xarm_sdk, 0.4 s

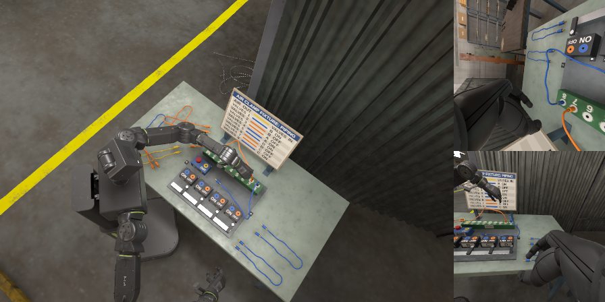R 374 -422 281, -15 55 -82, 97 26 0, 14, tips 12 20 105, 13 58 105, 5 36 63, -9 34 56, -18 33 50. L 639 14 245, 49 29 -82, -37 92 11, 15, tips 13 -20 104, 13 -58 105, 6 -36 62, -8 -34 55, -18 -33 50. Base. Camera 291 -458 1652, 17 39 -90, 97 -20 10
right.set_servo_cartesian([373.7, -421.7, 280.8, -179.9, -35.0, 105.1])
right.set_gripper_position(149)
right.move_thumb(12.4, 20.4, 104.7)
right.move_index(12.7, 58.2, 105.3)
right.move_middle(5.4, 36.0, 62.6)
right.move_ring(-8.6, 33.7, 55.5)
right.move_little(-18.2, 32.9, 50.0)
left.set_servo_cartesian([639.1, 14.3, 245.2, 172.4, 33.9, -162.5])
left.set_gripper_position(156)
left.move_thumb(12.5, -19.8, 104.3)
left.move_index(12.7, -58.4, 105.2)
left.move_middle(5.7, -35.9, 62.2)
left.move_ring(-8.1, -33.7, 55.1)
left.move_little(-18.1, -33.2, 50.3)
base.move(0.0, 0.0, 0.0)

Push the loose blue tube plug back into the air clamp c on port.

right.set_servo_cartesian([386.4, -389.3, 273.8, -179.8, -35.9, 106.4])
right.set_gripper_position(147)
right.move_thumb(12.6, 20.4, 104.7)
right.move_index(12.4, 58.4, 105.1)
right.move_middle(5.4, 36.1, 62.8)
right.move_ring(-8.7, 33.4, 55.3)
right.move_little(-17.6, 33.0, 49.2)
left.set_servo_cartesian([620.5, 43.9, 248.6, 173.2, 28.9, -157.6])
left.set_gripper_position(149)
left.move_thumb(12.6, -20.3, 105.3)
left.move_index(12.7, -58.2, 106.2)
left.move_middle(5.7, -36.0, 62.4)
left.move_ring(-8.1, -34.0, 54.7)
left.move_little(-17.9, -32.8, 49.9)
base.move(-0.2, 0.1, 0.0)
